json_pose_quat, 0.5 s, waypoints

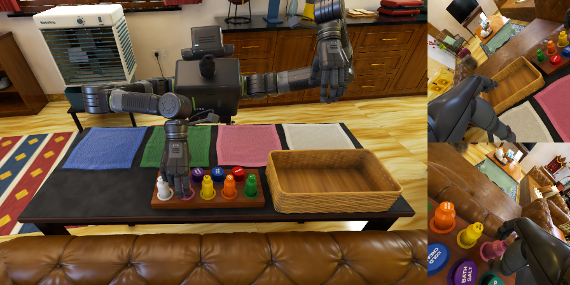R 659 -65 73, 0 0 -100, 100 0 0, 47, tips 14 16 125, 24 78 125, 6 78 125, -10 41 65, -21 40 59. L 457 342 258, 0 0 -100, -100 1 0, 96, tips 15 12 123, 21 -106 124, 4 -106 125, -13 -107 122, -28 -104 102. Base. Camera 1077 21 572, -77 0 -64, 1 100 -2
{"right": {"position": [0.659, -0.065, 0.073], "rotation": [0.001, -0.709, -0.705, 0.000], "gripper": 0.047, "thumb": [0.014, 0.016, 0.125], "index": [0.024, 0.078, 0.125], "middle": [0.006, 0.078, 0.125], "ring": [-0.010, 0.041, 0.065], "little": [-0.021, 0.040, 0.059]}, "left": {"position": [0.457, 0.342, 0.258], "rotation": [0.002, 0.704, -0.710, 0.000], "gripper": 0.096, "thumb": [0.015, 0.012, 0.123], "index": [0.021, -0.106, 0.124], "middle": [0.004, -0.106, 0.125], "ring": [-0.013, -0.107, 0.122], "little": [-0.028, -0.104, 0.102]}, "base": [0.000, 0.000, 0.000]}

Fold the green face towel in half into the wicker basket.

{"right": {"position": [0.659, -0.064, 0.092], "middle": [0.006, 0.077, 0.125], "ring": [-0.010, 0.041, 0.066], "little": [-0.021, 0.039, 0.059]}, "left": {"position": [0.460, 0.323, 0.250], "rotation": [0.003, 0.699, -0.715, 0.000], "thumb": [0.015, 0.009, 0.124], "index": [0.021, -0.103, 0.125], "middle": [0.004, -0.102, 0.125], "ring": [-0.012, -0.103, 0.122], "little": [-0.028, -0.103, 0.103]}}
